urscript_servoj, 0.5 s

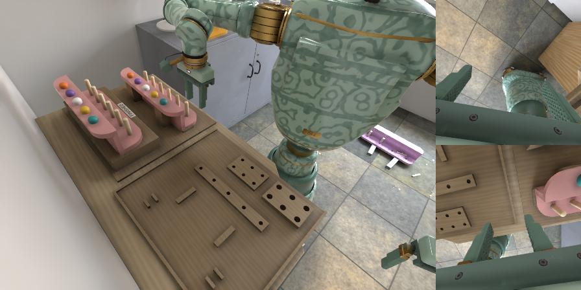R joints 109 93 -95 139 135 -118 107, 288 -371 210, 0 0 -100, -36 -93 0, 50. L joints 76 49 -74 95 114 -112 81, 498 278 111, 0 0 -100, 0 -100 0, 110. Torso joints 368. Base. Camera 797 -83 638, -63 -25 -74, -42 91 5
servoj([1.8961, 1.6299, -1.6627, 2.4213, 2.3520, -2.0574, 1.8608]) # right
rq_move(138) # right
servoj([1.3188, 0.8507, -1.2929, 1.6547, 1.9825, -1.9539, 1.4071]) # left
rq_move(0) # left
set_torso([0.368])
set_base([0.000, 0.000, 0.0000])

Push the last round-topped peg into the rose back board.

servoj([1.8667, 1.5846, -1.6855, 2.4355, 2.2813, -1.9845, 1.8765]) # right
servoj([1.3185, 0.8507, -1.2924, 1.6539, 1.9826, -1.9534, 1.4061]) # left
set_base([0.000, 0.000, 0.0002])
